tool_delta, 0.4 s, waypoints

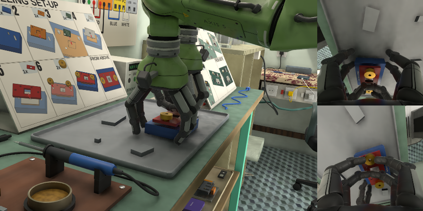R 53 180 684, 0 100 0, 74 0 -67, 16, tips 18 -16 130, 18 16 131, -18 6 129, -18 -6 130. L 21 197 601, 6 99 12, -91 0 41, 72, tips 18 44 147, 18 -44 147, -18 -45 146, -18 46 146. Base. Camera 222, 2 24 97, 100 -8 0

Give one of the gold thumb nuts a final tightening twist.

R500494500500500530486t500514492i500477485m500480485r500520485 L500500499500500500501t500500500i500500500m500517499r500479498 B500500500
